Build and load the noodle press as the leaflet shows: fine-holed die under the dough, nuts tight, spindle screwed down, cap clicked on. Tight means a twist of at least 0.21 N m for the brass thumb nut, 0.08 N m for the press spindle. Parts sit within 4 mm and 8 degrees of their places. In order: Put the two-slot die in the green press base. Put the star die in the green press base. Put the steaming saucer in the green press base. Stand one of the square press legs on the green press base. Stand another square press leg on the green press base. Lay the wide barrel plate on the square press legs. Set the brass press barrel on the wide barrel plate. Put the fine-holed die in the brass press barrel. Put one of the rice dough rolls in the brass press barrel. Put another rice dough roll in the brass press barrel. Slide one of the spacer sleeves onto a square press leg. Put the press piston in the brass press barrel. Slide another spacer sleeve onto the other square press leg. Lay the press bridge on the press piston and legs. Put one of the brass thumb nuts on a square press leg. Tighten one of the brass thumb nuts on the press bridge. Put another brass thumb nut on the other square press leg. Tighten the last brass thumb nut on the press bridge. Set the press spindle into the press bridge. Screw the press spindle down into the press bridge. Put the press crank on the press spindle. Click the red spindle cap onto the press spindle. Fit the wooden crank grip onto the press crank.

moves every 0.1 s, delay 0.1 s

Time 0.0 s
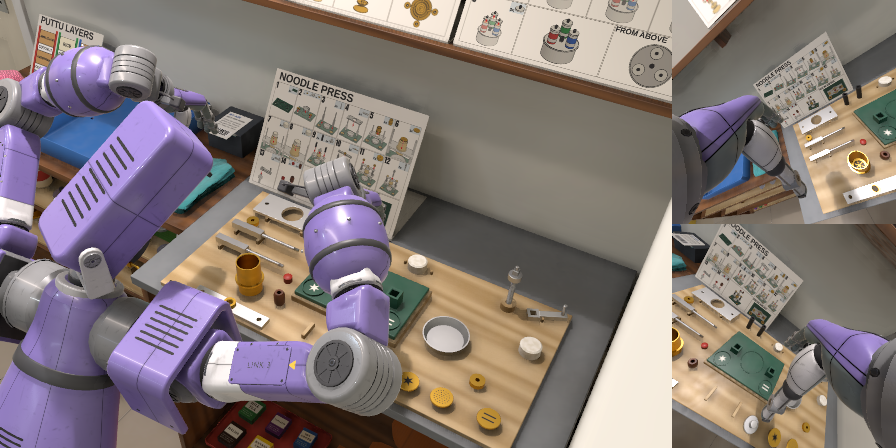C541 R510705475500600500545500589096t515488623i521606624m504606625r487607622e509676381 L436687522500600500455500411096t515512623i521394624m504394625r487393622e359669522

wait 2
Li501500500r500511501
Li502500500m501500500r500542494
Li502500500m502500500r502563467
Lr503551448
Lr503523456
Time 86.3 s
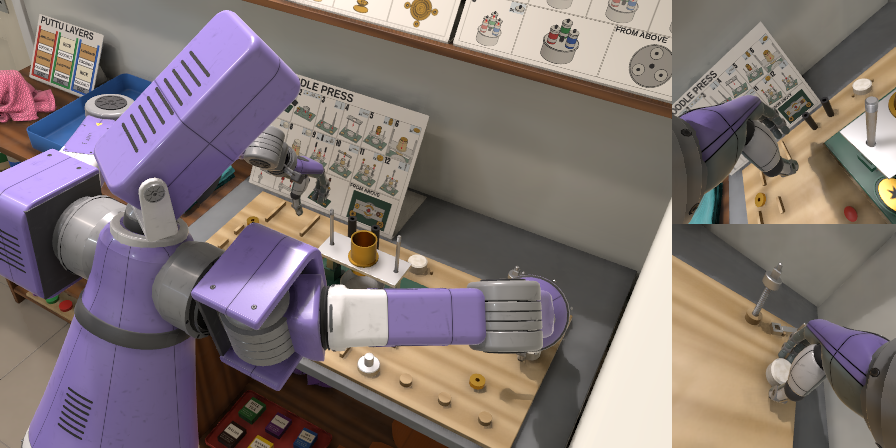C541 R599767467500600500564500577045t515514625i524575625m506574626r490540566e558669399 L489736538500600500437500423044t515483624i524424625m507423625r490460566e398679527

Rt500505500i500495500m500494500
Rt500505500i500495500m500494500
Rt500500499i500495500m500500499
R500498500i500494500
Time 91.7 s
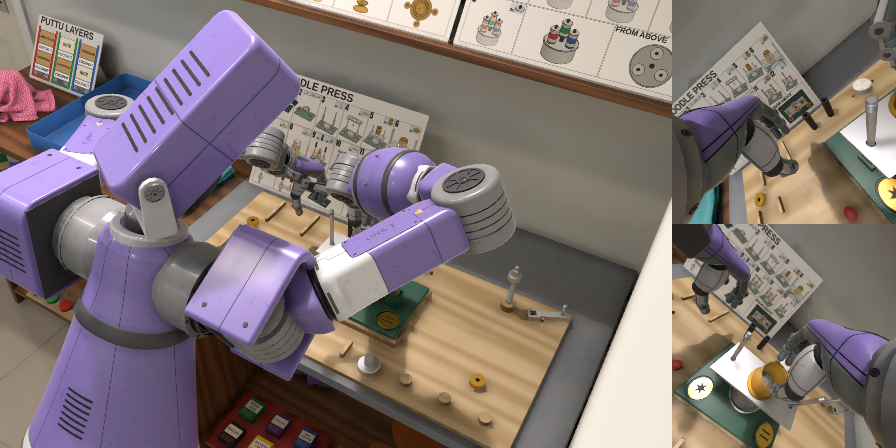C541 R518723504503600499540500592042t515516624i524572625m507572625r490543557e549646425 L489736538500600500437500423044t515483624i524424625m507423625r490460566e398679527

R500477500t500495500i500509500r500499505
R500486500r500499504
Rr500499504
hold
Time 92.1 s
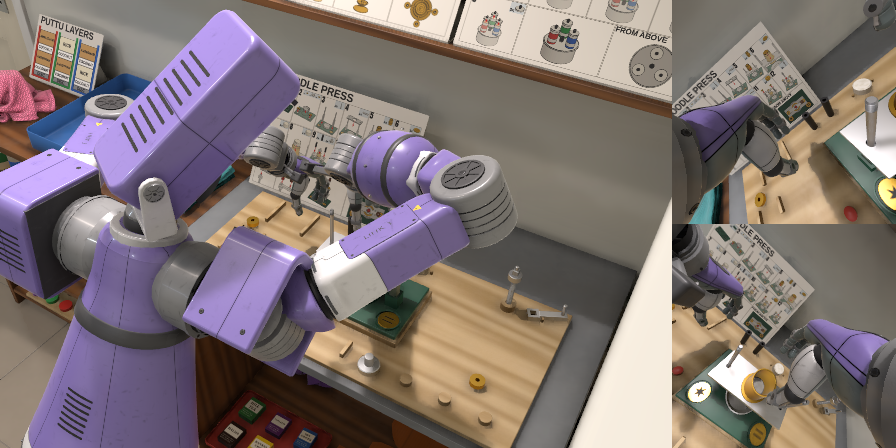C541 R518714504503600499540500592066t515506624i524587625m507587625r490541564e548641422 L489736538500600500437500423044t515483624i524424625m507423625r490460566e398679527

hold
R501500500
R506500498500500499500
R515498493500500497500
R525497487499501495500
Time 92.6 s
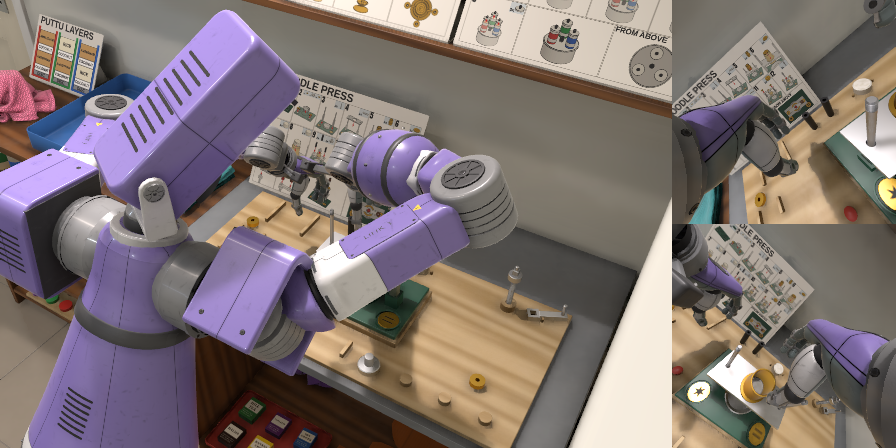C541 R519714504504600499540500592066t515506624i524587625m507587625r490540566e548641422 L489736538500600500437500423044t515483624i524424625m507423625r490460566e398679527

R535496482499501494500
R542496476498501493500
R548496469497501493500
R549498463497501493500
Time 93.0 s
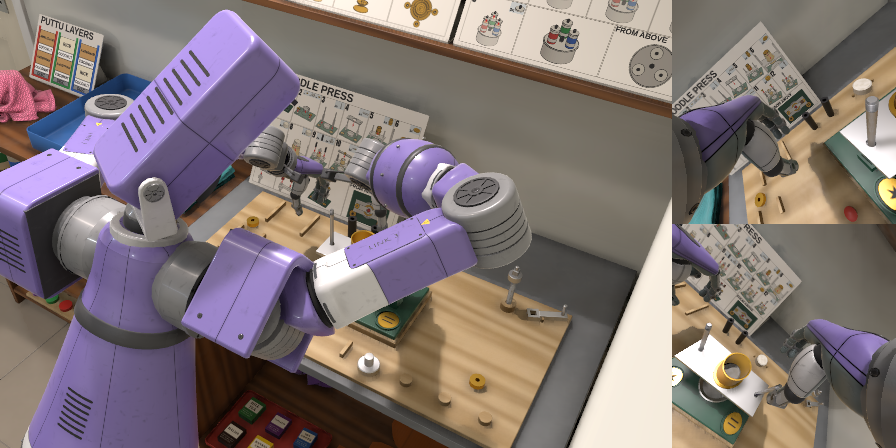C541 R533712496512599497541498591066t515506624i524587625m507587625r490540566e551642411 L489736538500600500437500423044t515483624i524424625m507423625r490460566e398679527

R548501457497501494500e505510448
R543506453496500495500
R537510452496499496500
R527516454496497498500e498531449
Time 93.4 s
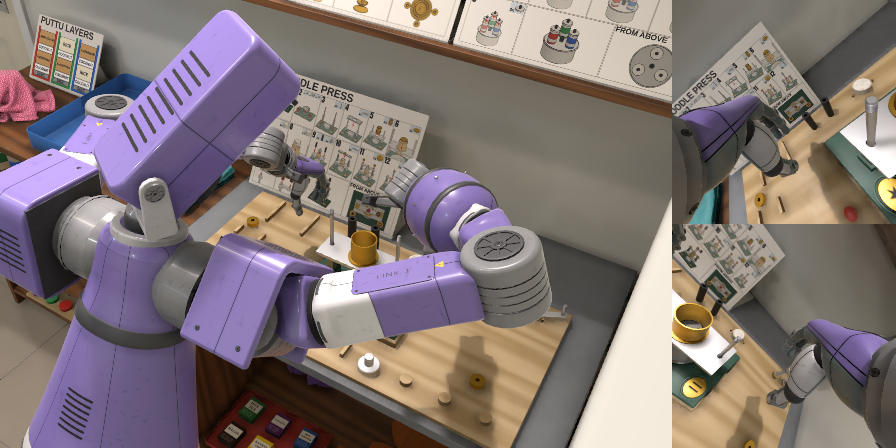C541 R552713479520598493541498591066t515506624i524587625m507587625r490540566e553647389 L489736538500600500437500423044t515483624i524424625m507423625r490460566e398679527

R518519458497496500500e494535453
R511519464498497502500
R506517471499498504500
R501516478499498506500
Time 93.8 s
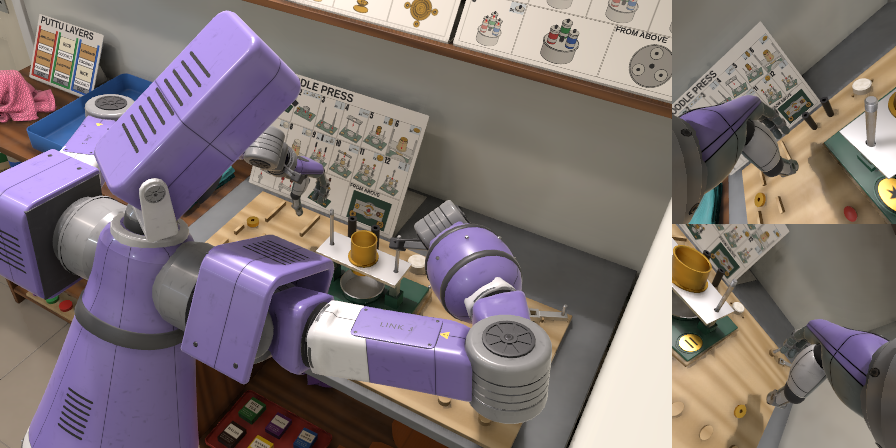C541 R561720461521597490537501593066t515506624i524587625m507587625r490540566e551663368 L489736538500600500437500423044t515483624i524424625m507423625r490460566e398680527

R495516486500497507500e489550485
R489514495501495508500e489552493
R483513503502493508500e490551502
R481512508502492507500e491544508
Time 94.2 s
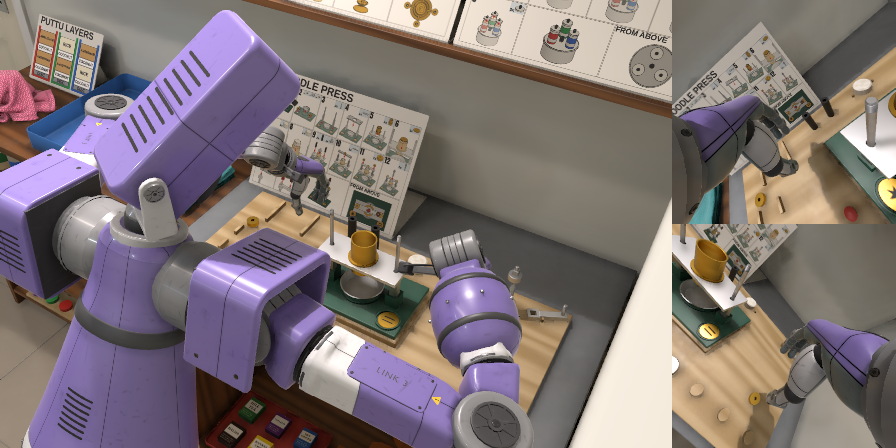C541 R559726455511599492532504595066t515506624i524587625m507587625r490540566e547686361 L489736538500600500437500423044t515483624i524424625m507423625r490460566e398679527

R480509511503491506500e491539512
R480505513503491505500e493533513
R482504512503491504500e494527513
R485502511503493503500e495521512
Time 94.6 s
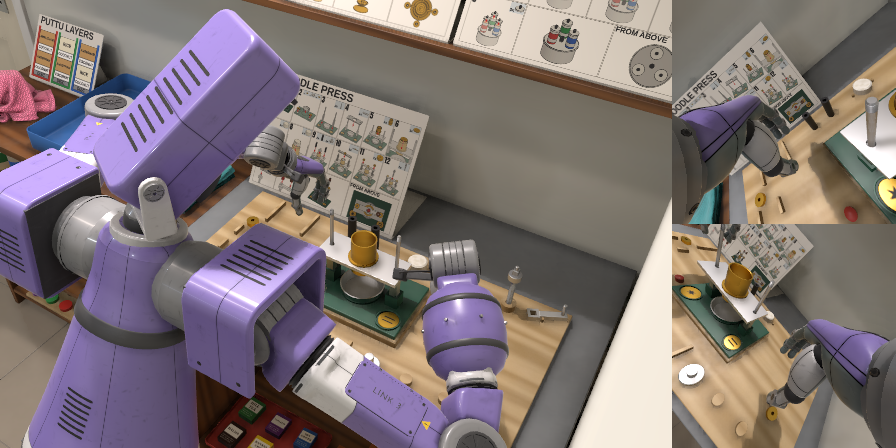C541 R550730459503600497519502598066t515506624i524587625m507587625r490540566e543702365 L489736538500600500437500423044t515483624i524424625m507423625r490460566e398679527

R491500507502495502500e497512508
R495500503e498506504
hold
R500500500
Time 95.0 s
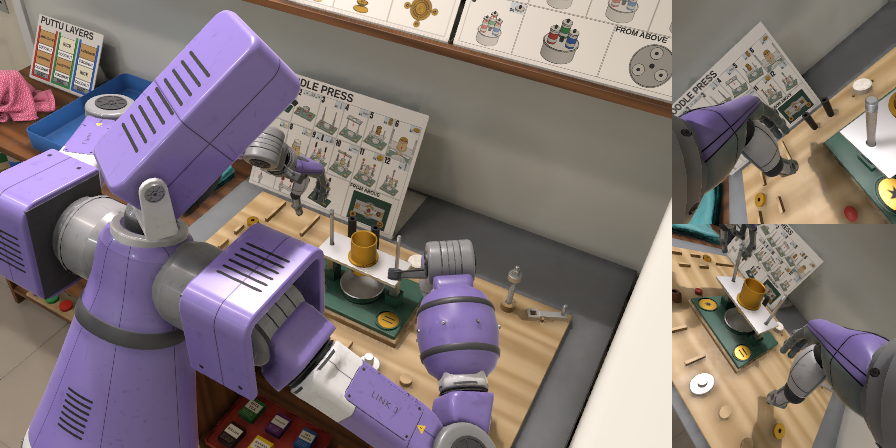C541 R546731462500600500511500599066t515506624i524587625m507587625r490540566e542708369 L489736538500600500437500423044t515483624i524424625m507423625r490460566e398679527

hold
hold
R501500511500499500500
R501501525500497500500
R502503542500494501500
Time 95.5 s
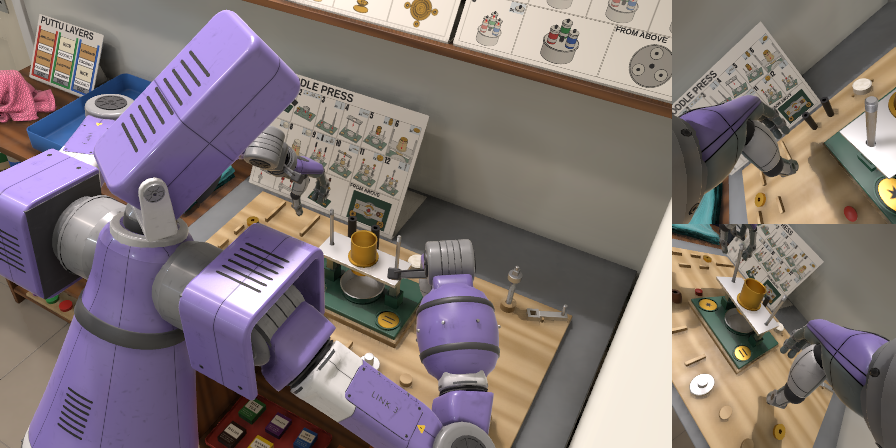C541 R546731464500600500511500599066t515506624i524587625m507587625r490540566e542708370 L489736538500600500437500423044t515483624i524424625m507423625r490460566e398679527

R503505554500491501500
R503508561501488500500
R503511564501485499500
R503515564501484500500
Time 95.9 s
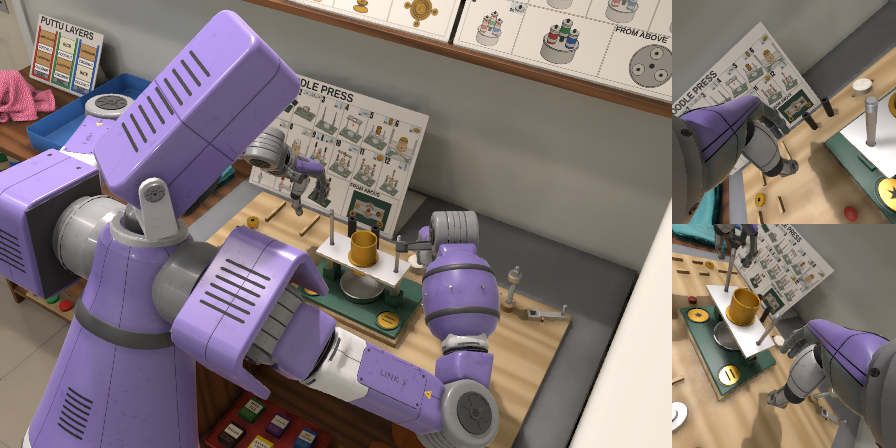C541 R547733484499600499499501600066t515506624i524587625m507587625r490540566e545713392 L489736538500600500437500423044t515483624i524424625m507423625r490460566e398679527

R503518561501484500500
R502525559501484500500
R502532555501484499500
R502540545501487499500
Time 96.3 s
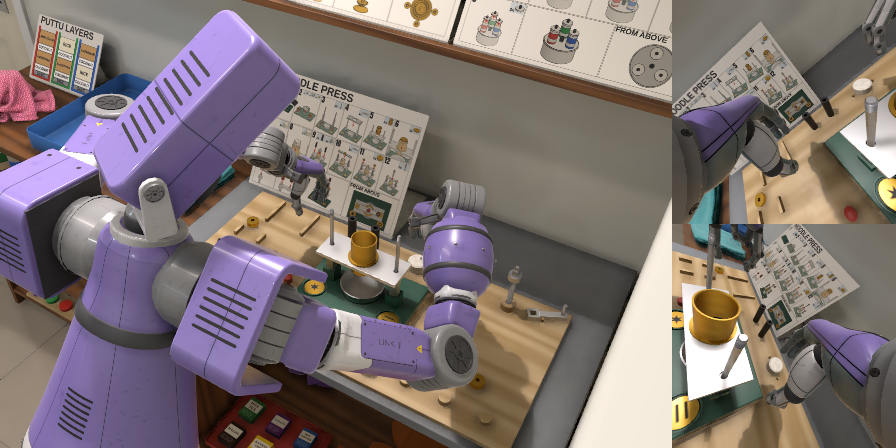C541 R548740510499600499475501597066t515506624i524587625m507587625r490540566e542713419 L489736538500600500437500423044t515483624i524424625m507423625r490460566e398679527

R501545536501489500500
R500540521501493500500
R500531509501496499500
R500518501
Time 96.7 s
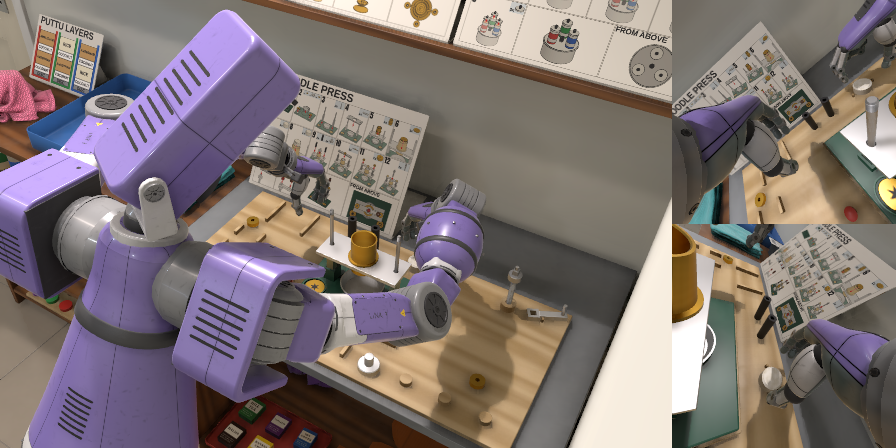C541 R549757525499600499460501592066t515506624i524587625m507587625r490540566e535711437 L489736538500600500437500423044t515483624i524424625m507423625r490460566e398679527

R500507500
hold
R500501500
hold
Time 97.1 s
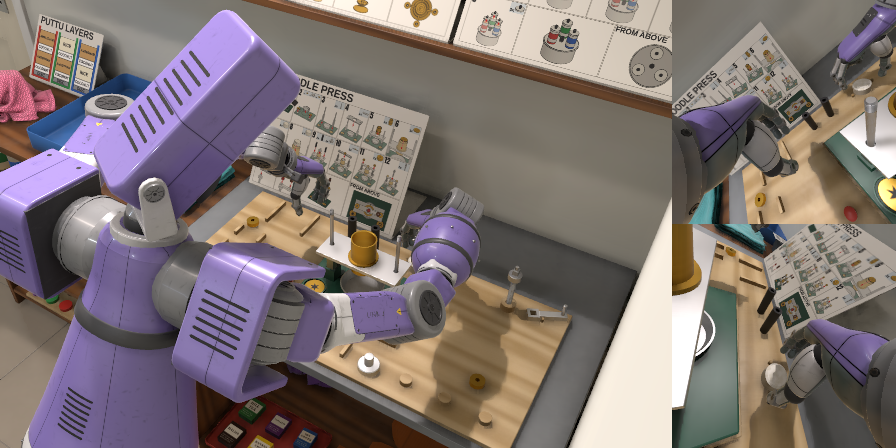C541 R549761526500600500459500591066t515506624i524587625m507587625r490540566e533712438 L489736538500600500437500423044t515483624i524424625m507423625r490460566e398679527

hold
R501503500t500506500i500495500m500495500
R501506499501500500500
R501509500i500495500m500495500
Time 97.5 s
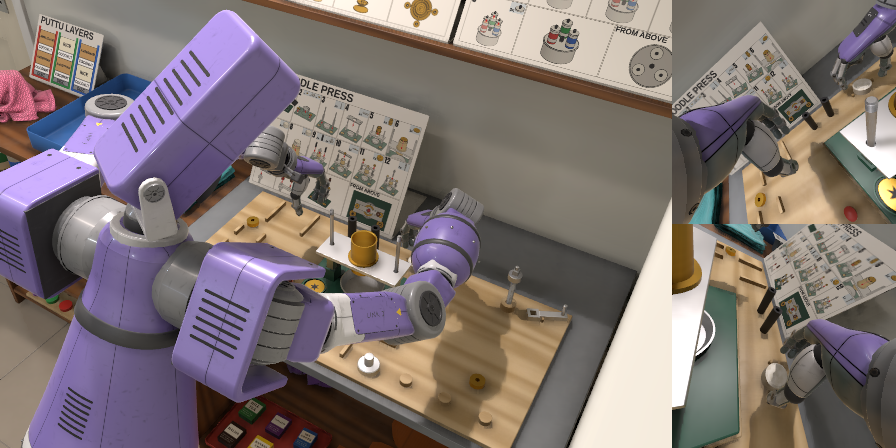C541 R549762526500600500459500591064t515507624i524586625m507586625r490540566e533712438 L489736538500600500437500423044t515483624i524424625m507423625r490460566e398679527

R501511499t500504500i500495500m500495500
R500510500t500504500i500495500m500495500
R500508500t500504500i500495500m500495500
Rt500504500i500495500m500495500
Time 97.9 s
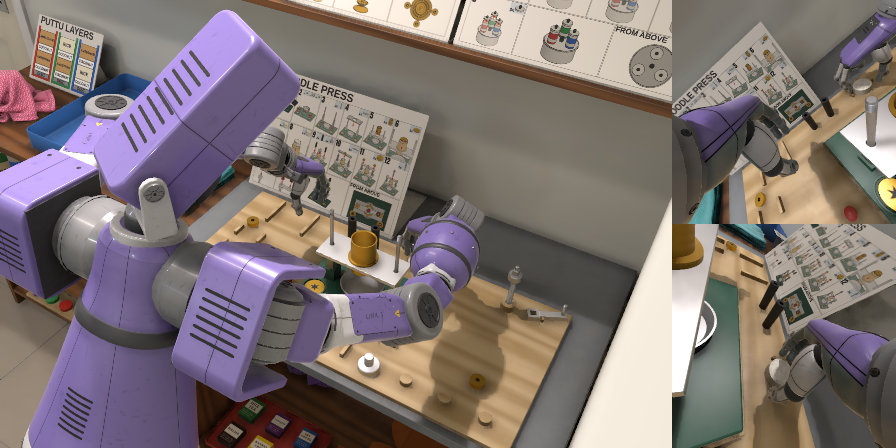C541 R549766525500600500459499591051t515513624i524579625m507579625r490540566e532713438 L489736538500600500437500423044t515483624i524424625m507423625r490460566e398679527

R500502500t500504500i500495500m500495500
Rt500504500i500495500m500495500
Rt500504500i500495500m500495500
Rt499500500i500495500m500495500
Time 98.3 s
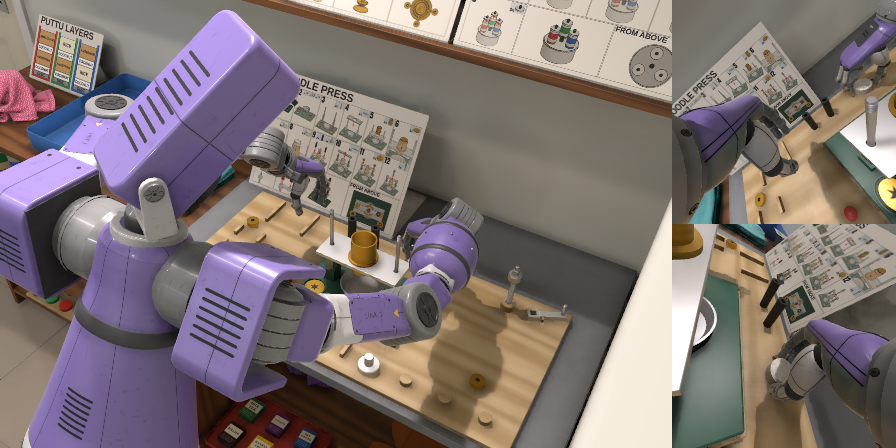C541 R549767526500600501459499591040t515518624i524573625m506573625r490540566e532713438 L489736538500600500437500423044t515483624i524424625m507423625r490460566e398679527

Rt500502500i500499500m500499500
Rt500508499i500499499m500499499r500500498
R500498500t501513498i499497499m500497499r500500497
R500492500i499496499
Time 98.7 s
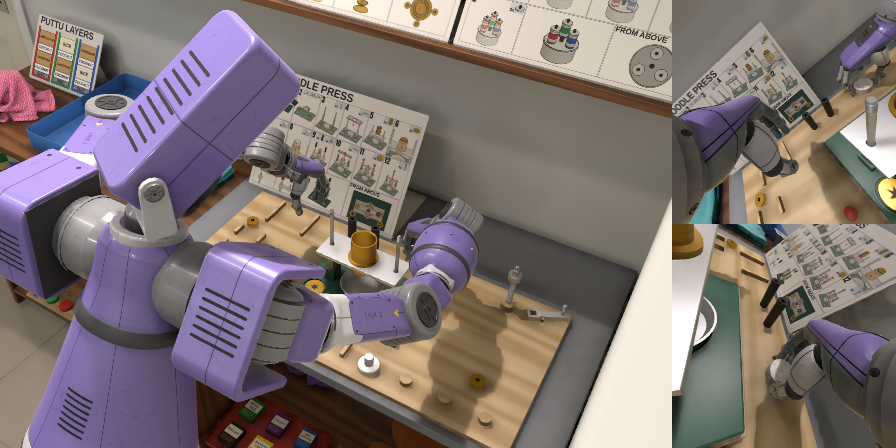C541 R549767526500600501459499591037t515519624i524572625m507572625r490540565e532713438 L489736538500600500437500423044t515483624i524424625m507423625r490460566e398679527

R500482500t501511498i499493499m500493498r500500497
R499467499r500500497
R496452497500501500500
R492445494500503500500t500511498r500500497
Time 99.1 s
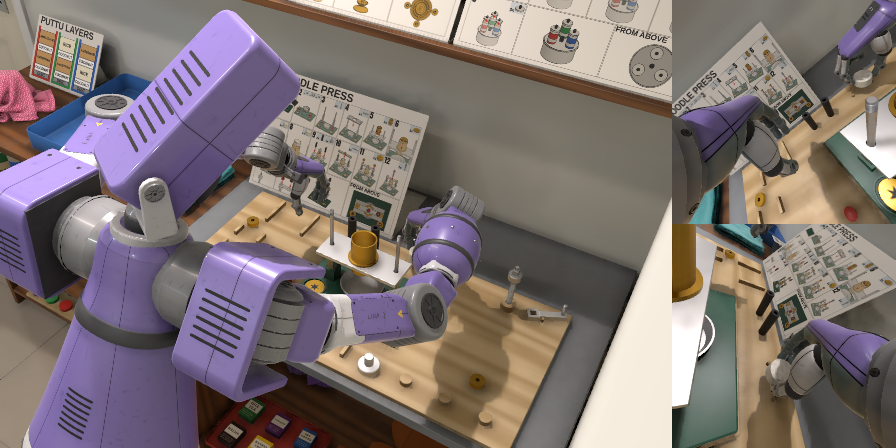C541 R549757525500600501459499591034t515521624i523570625m507571625r490540561e534712437 L489736538500600500437500423044t515483624i524424625m507423625r490460566e398679527

R488442491499507501500
R481443486499517501500
R474448481500528500500r500501498
R465456475500535500500
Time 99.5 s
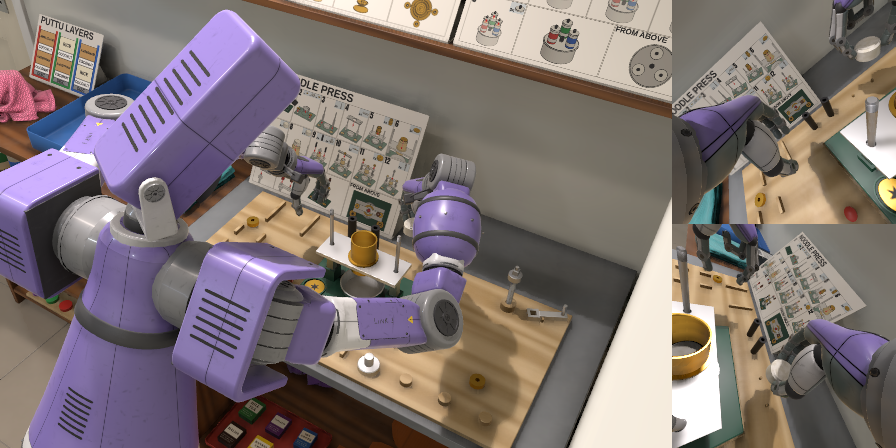C541 R543733521500600500476500597033t515522624i523569625m507570625r490541559e539710431 L489736538500600500437500423044t515483624i524424625m507423625r490460566e398679527

R460465472500537501500
R456478469500535501500t501510498m499495499r500501499
R457489470499530501500
R466500476499521501500
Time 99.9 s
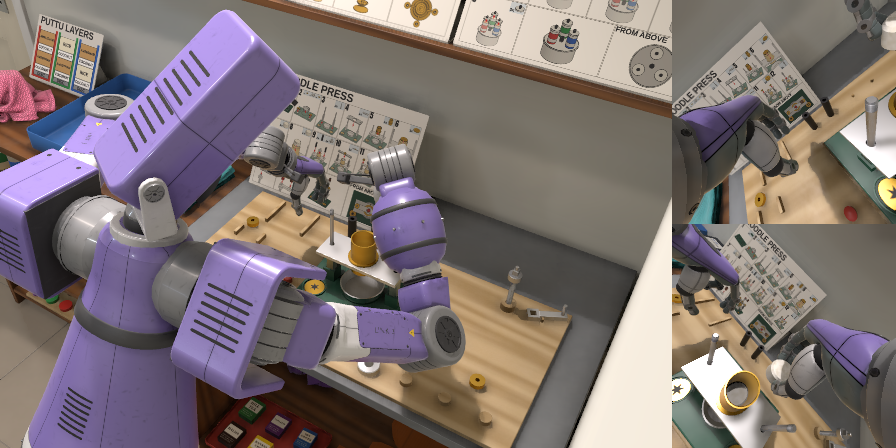C541 R526720509501600501525499597032t515522624i523569625m506570625r490542557e539713425 L489736538500600500437500423044t515483624i524424625m507423625r490460566e398679527

R477506484499512501500r500501499
R488506492
hold
hold
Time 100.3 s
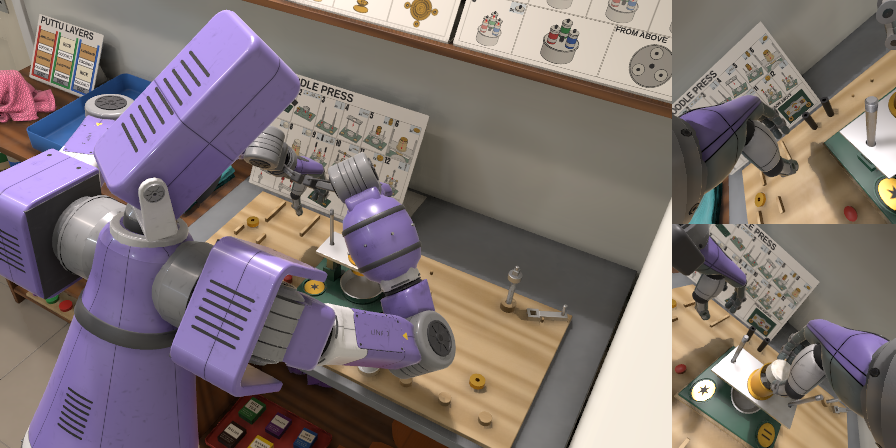C541 R518722503500600501540499592031t515523624i523569625m506570625r490543556e536717426 L489736538500600500437500423044t515483624i524424625m507423625r490460566e398679527

Ri500494499m500494498
hold
R500501500501500499500
R499502501501500498500
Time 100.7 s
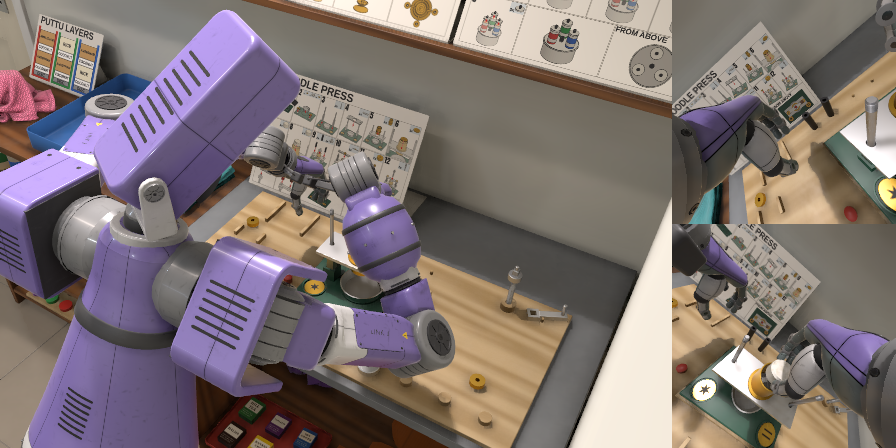C541 R518722503500600501540500592031t515523624i524568625m506569625r490543556e536717426 L489736538500600500437500423044t515483624i524424625m507423625r490460566e398679527

R499504501
R500505501
R500506500
R500505500
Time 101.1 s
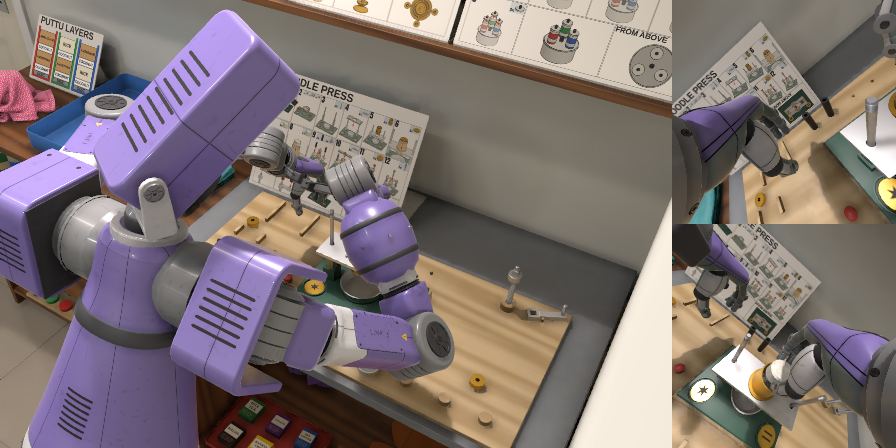C541 R517723503501600501540498592031t515523624i524568625m506569625r490543556e536718425 L489736538500600500437500423044t515483624i524424625m507423625r490460566e398679527

R500505500
R500506500
R500505500
hold
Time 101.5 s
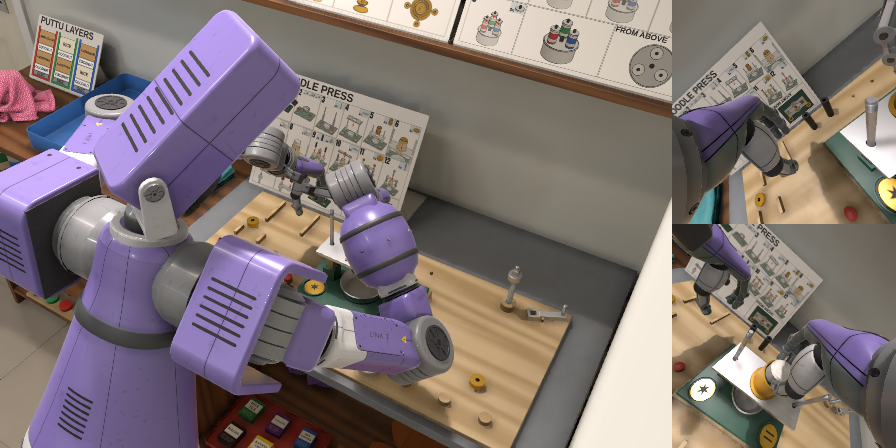C541 R517726503501600501540498592031t515523624i524568625m506569625r490543556e535719424 L489736538500600500437500423044t515483624i524424625m507423625r490460566e398679527

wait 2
R500500500t500505499i500498499m500497499
R500500500501501500500t500501500i500499500m500499500 L500500500500501500500
Rt500499500i500501500m500501500
R500499500500500500500t500499500i500502500m500502500 L501501501500500500500
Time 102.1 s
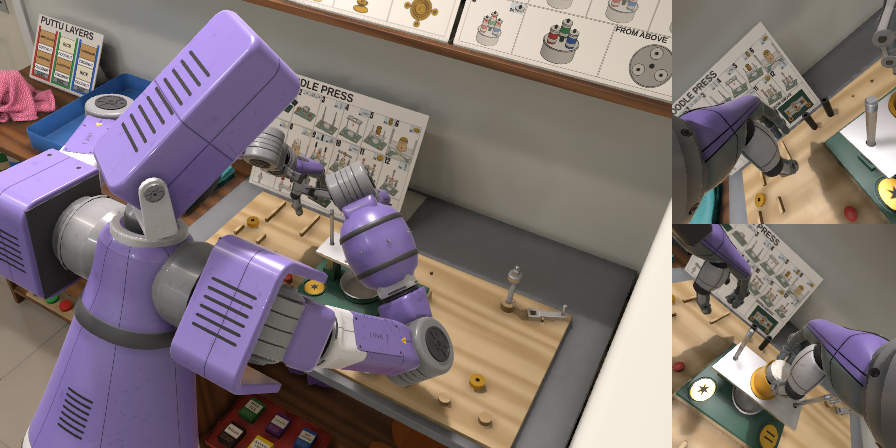C541 R517726504501600502540498591032t515522624i524568625m506569625r490543556e535720424 L489736538500600500436500423044t515483624i524424625m507423625r490460566e398679527

R500493500t500498500i500503500m500503500 L507504503500499500500
R500485499500499500500t500498500i500503500m500503500 L515509506
R500476495500498500500t500494500i500508500m500507500r500498504 L527516512
R501472488499497500500t500495500r500499505e516478501 L536521516
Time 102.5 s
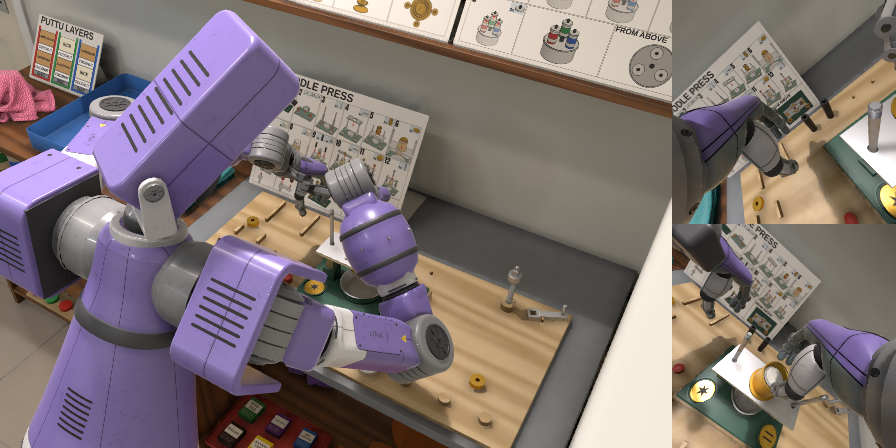C541 R517723503501600502540498592037t515520624i524571625m506572625r490543556e536718425 L492738539500600500437500423044t515483624i524424625m507423625r490460566e401680526

R502481474500495500500r500499505e529472479 L540524517
R504497459500493500500r500499506e533475454 L539522516
R503517450499491501500e525488436 L530519512
R503529448499489501500r500499504e513497425 L521511509
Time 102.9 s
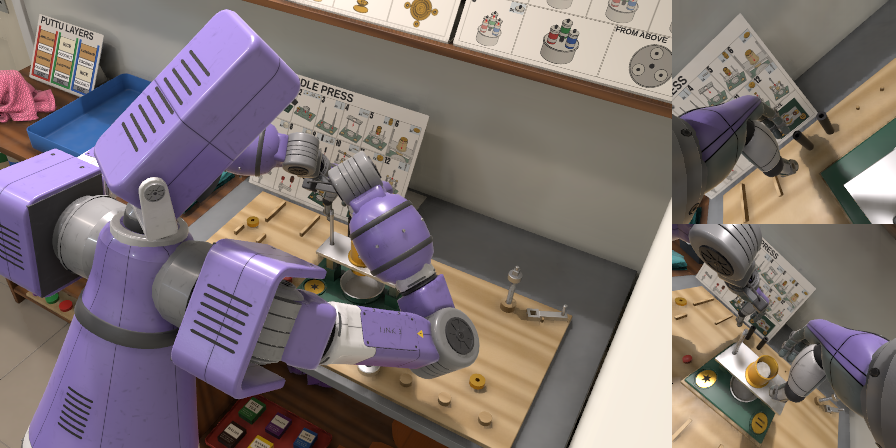C541 R518716494502600502534497594048t515515624i524578625m506578625r490541562e545709417 L507747546499600499437499423044t515483624i524424625m507423625r490460566e417686523

R502538451498487501500e503499421 L510507505
R502543453498487501500e499489419
R503546457499488501500
R502548461499488501500
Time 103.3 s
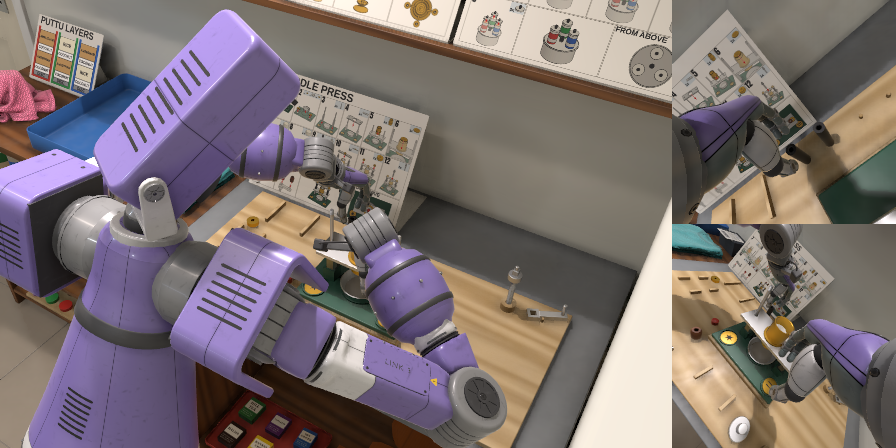C541 R519731473501600501517499599049t515515624i524578625m506578625r490540566e548707385 L513750548500600500437500423044t515483624i524424625m507423625r490460566e424687521

R502550467499489500500
R501549474499492500500
R501540483500495501500 L500500500
R501528492500497501500
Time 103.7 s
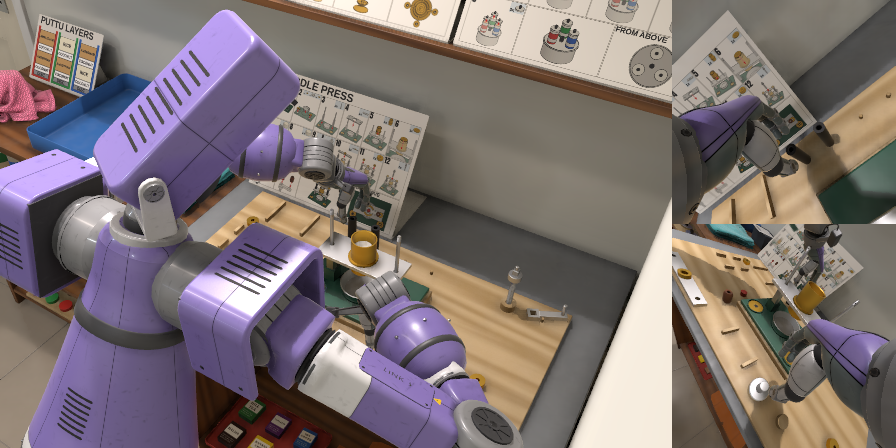C541 R520751459501600499502501600049t515515624i524578625m506578625r490540566e546695365 L513750548500600500437500423044t515483624i524424625m507423625r490460566e423687521

R500515497
hold
hold
hold
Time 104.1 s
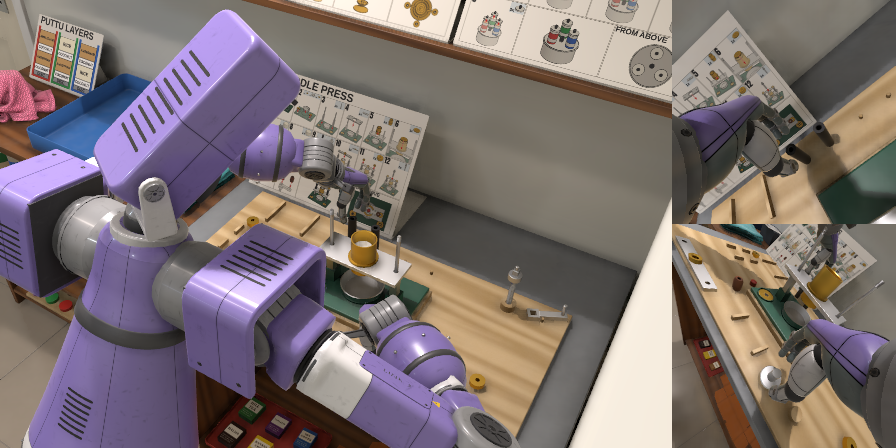C541 R520759457500600500499500600049t515515624i524578625m506578625r490540566e545695363 L513750548500600500437500423044t515483624i524424625m507423625r490460566e423687521

L501504501t500495500i500505500m500505500
L501509501
L501514500i500505500m500505500
L501517500t500496500i500505500m500505500
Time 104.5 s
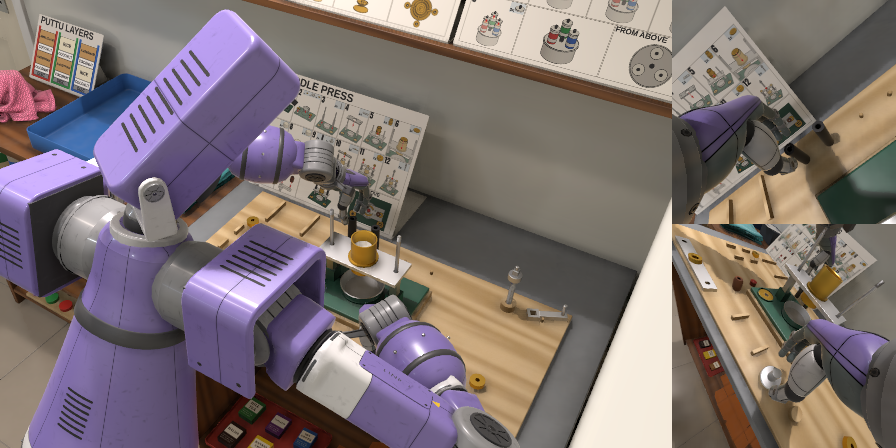C541 R520758457500600499499501600049t515515624i524578625m506578625r490540566e545695363 L513752549500600500437500423036t515479624i524428625m507428625r490460566e424688520

L500516500t500496500i500505500m500505500
L500511500t500496500i500505500m500505500
L500505500t500496500i500505500m500505500
Lt500496500i500505500m500505500
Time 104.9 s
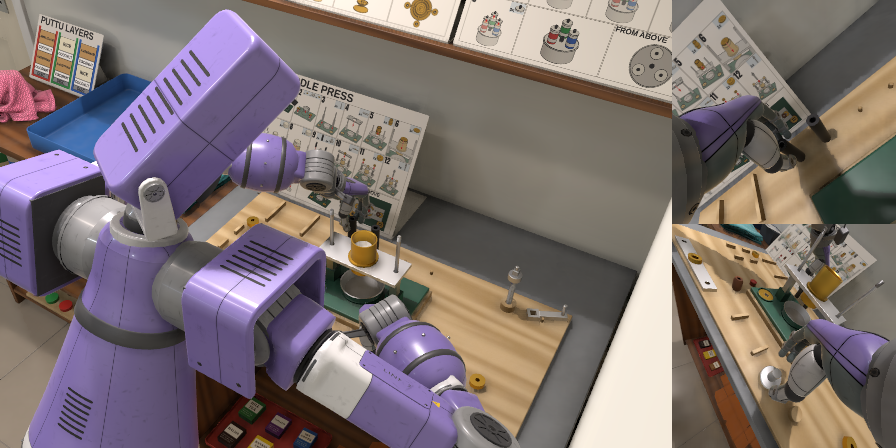C541 R520758457500600499500501600049t515515624i524578625m506578625r490540566e545695363 L514758548500600500437500423026t515475624i524434625m507433625r490460566e425692519

Lt500496500i500505500m500505500
Lt500496500i500505500m500505500
Lt500496500i500505500m500505500
Lt500495500i500505500m500505500
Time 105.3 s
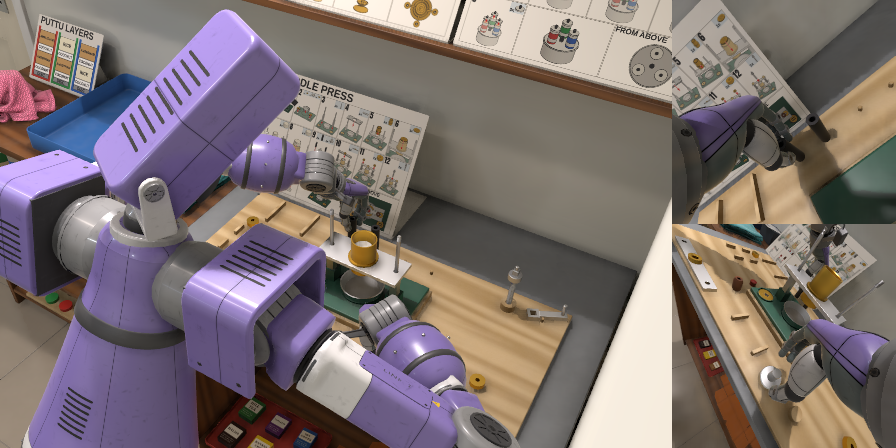C541 R520758457500600499500501600049t515515624i524578625m506578625r490540566e545695363 L514758548500600500437500423016t515470625i524440626m507439625r490460566e425692519

Lt500498500i500501500m500501500
L500499500t500493498i499503499m499502499r500500499
L500492500t501488496i499505498m499504497r500500497
L500482500t501486495i499506497m499506496e497487505
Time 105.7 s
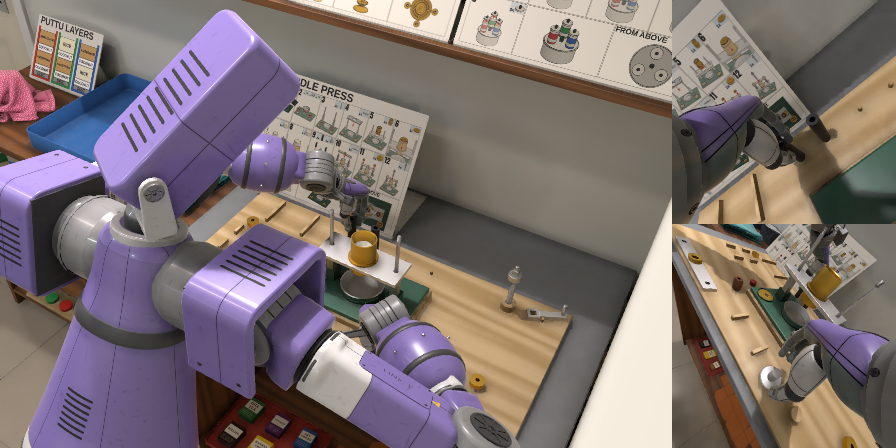C541 R520758457500600499500501600049t515515624i524578625m506578625r490540566e545695363 L514758548500600500437500423013t515469625i524442626m506440626r490460566e425692519

L499464499r500500497e495478508
L499450498t500488497i498507498m500508498r500500497e493473508
L499439494m500508498e492469507
L497436489r500500497e492467506
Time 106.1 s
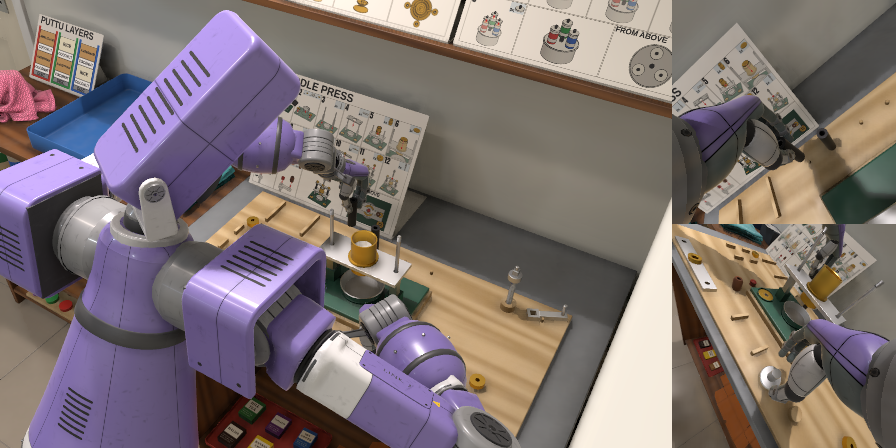C541 R520758457500600500500500600049t515515624i524578625m506578625r490540566e545695363 L513741548500600500437501423011t516468624i524442625m506441625r490460562e423684522

L494438481e491468505
L492442474t500487496r500499497e491470504
L489446465e490471503
L486454457e492474501
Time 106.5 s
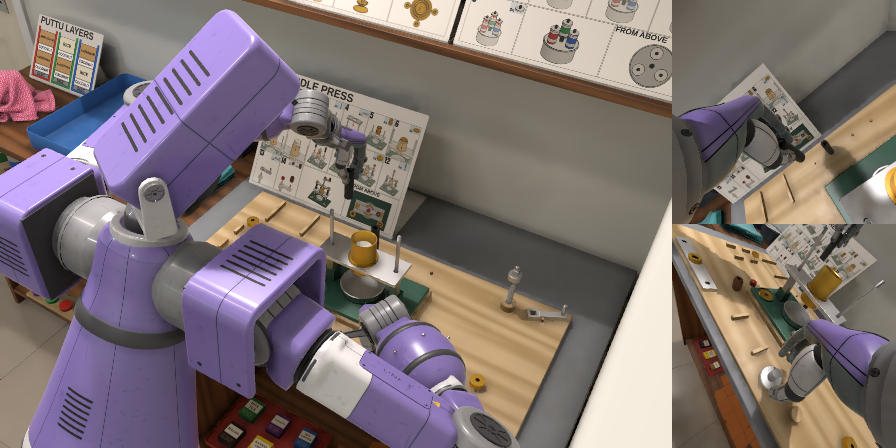C541 R520759457500600499499501600049t515515624i524578625m506578625r490540566e545695363 L511716539500600501437501423011t516468624i523443626m506442626r490459558e419671524

L485465451r500499498e493479500
L484476448e495485500
L486489457e498492500
L490495468r500498499e502495499
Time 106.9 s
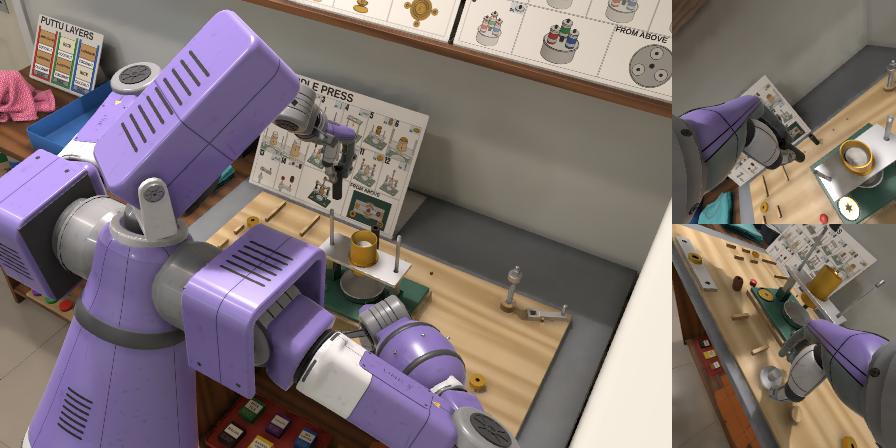C541 R520759457500600499500501600049t515515624i524578625m506578625r490540566e545695363 L504703519501600501437501423011t516468624i523443626m506442626r490458556e416662524

L495500484e502498499
hold
L500500499
L500501500499501500500
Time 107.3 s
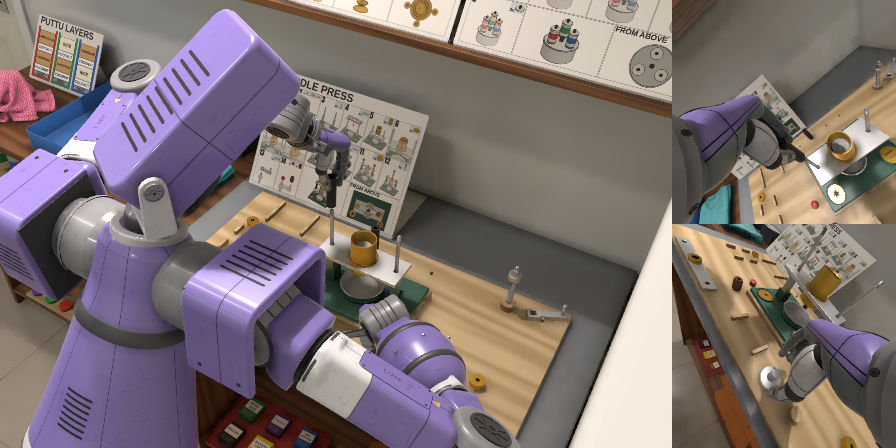C541 R520758457500600500499500600049t515515624i524578625m506578625r490540566e545695363 L502702513500600500437500423011t516468624i523443626m506442626r490456555e416661524

hold
L500500500
Rt500503500i500497500m500498500 Lt499488496
Rt500504500i499498500m500499500 L501501499501499500500
Rt500508500i499496500m500497500r500500498 L501502499502499499500
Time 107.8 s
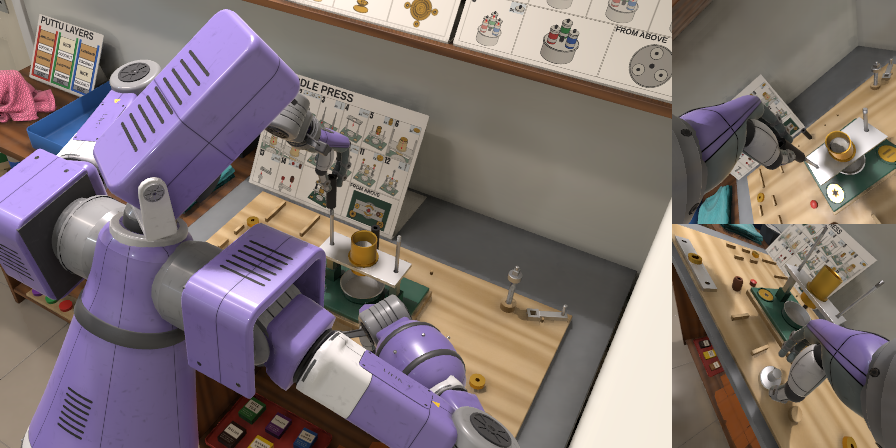C541 R520758457500600499500501600048t515515624i524578625m506578625r490540566e545695363 L502702513500600500436500423011t516468624i523443626m506442626r490456555e416661524

Rt500500501i499500500m501500500r500500501 L501503499502500499500
Rt500503500i500498500m500497500r500500499 L500505500
Rt500498500i501500500m500499500r500500501 L500506500
L500506500
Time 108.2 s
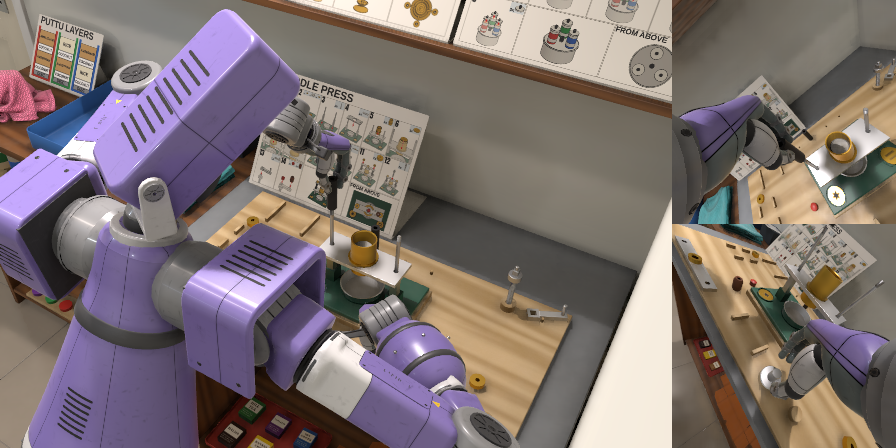C541 R520758457500600499500501600042t515519625i523575625m506576625r490540566e545695363 L502704513501600502436502423011t515468624i523443626m506442626r490456555e416662524

L500505500
L500505500
L500505500
L500506500
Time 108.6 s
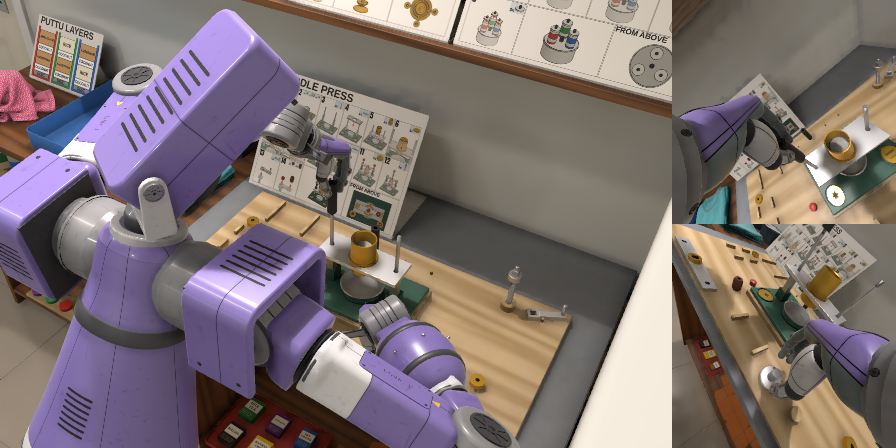C541 R520758457500600499500501600042t515518624i524575625m506575625r490540566e545695363 L502706513501600502436502423011t515468624i523443626m506442626r490456555e416663524

hold
L500502500
L500501500
hold
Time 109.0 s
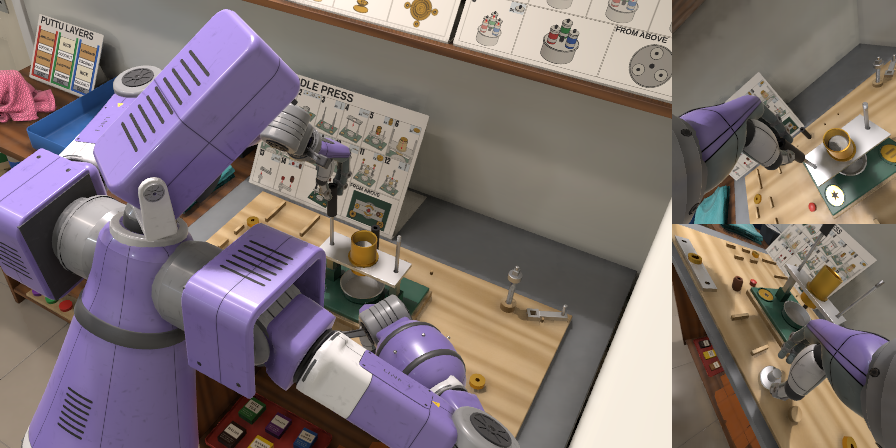C541 R520758457500600499500501600042t515518624i524575625m506575625r490540566e545695363 L502708513501600502436502423011t515468624i523443626m506442626r490456555e416664524

hold
hold
L500510500
L500520500
